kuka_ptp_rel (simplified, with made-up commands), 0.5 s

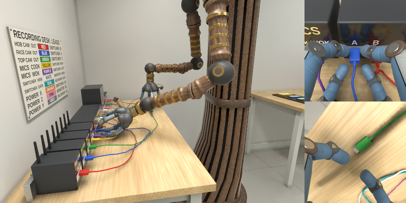R joints -49 -24 29 115 11 -93 14, 384 -216 54, 0 0 -100, 99 15 0, 33, tips 0 -26 163, 146 0 158, 0 26 162, -146 0 158. L joints -68 -22 37 88 -61 -35 -135, 638 255 53, 89 15 -42, 41 -65 64, 37, tips 0 27 179, 27 0 179, 1 -30 180, -30 0 180. Torso joints 601. Base. Camera 335 1179 436, 3 -97 -25, -100 -2 -3

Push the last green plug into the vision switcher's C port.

R: PTP_REL {A1 -0.01, A2 0.06, A3 0.04, A4 -0.06, A5 0.00, A6 -0.02, A7 -0.04}
R: GRIP(32.9)
L: PTP_REL {A1 0.49, A2 -1.38, A3 -1.75, A4 1.99, A5 0.74, A6 -1.50, A7 -0.07}
L: GRIP(34.1)
L: SET_middle({middle_x -1.0, middle_y 2.4, middle_z -0.4})
L: SET_ring({ring_x 1.9, ring_y -0.1, ring_z -0.5})
SET_base({forward -0.3, left 0.0, turn_left 0.04})
